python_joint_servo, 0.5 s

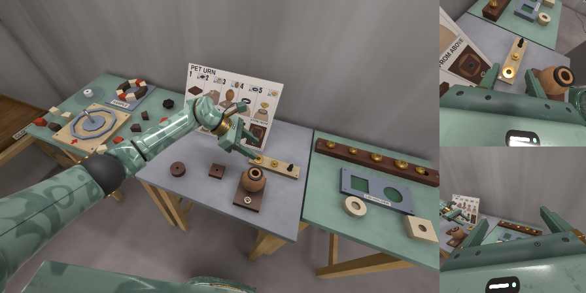R joints -10 10 95 140 -106 104 -77, 232 -465 348, 99 13 -7, 15 -96 23, 110. L joints 53 13 -52 68 -115 75 -84, 526 -45 80, -4 -79 -61, -100 4 1, 55. Torso joints 334. Base. Head 8 52. Camera 141 11 571, 60 9 -79, 14 -99 0
right.servo_j([-0.173, 0.172, 1.652, 2.444, -1.844, 1.808, -1.348])
right.gripper.move(0.110)
left.servo_j([0.918, 0.219, -0.907, 1.187, -2.001, 1.309, -1.470])
left.gripper.move(0.055)
torso.move(0.334)
base.move(0.000, 0.000, 0.000)
head.move(0.142, 0.914)

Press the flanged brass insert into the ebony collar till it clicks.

left.servo_j([0.900, 0.140, -0.919, 1.035, -1.982, 1.244, -1.556])
